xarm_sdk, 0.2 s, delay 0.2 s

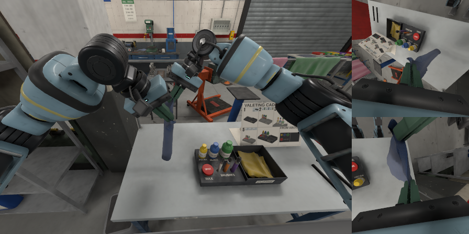R 497 -9 1227, -9 52 -85, 0 85 52, 4. L 386 2 1231, 22 -52 -83, 0 85 -53, 4. Base. Camera 99 -5 1454, 79 -4 -62, -5 -100 0
right.set_servo_cartesian([497.1, -9.0, 1227.4, 148.2, -4.3, -177.6])
right.set_gripper_position(29)
left.set_servo_cartesian([386.4, 2.4, 1231.3, -147.5, 10.5, -173.4])
left.set_gripper_position(30)
base.move(0.0, 0.0, 0.0)

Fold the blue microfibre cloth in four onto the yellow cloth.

right.set_servo_cartesian([497.0, -9.0, 1227.4, 148.2, -4.3, -177.6])
base.move(0.0, -0.1, 0.0)
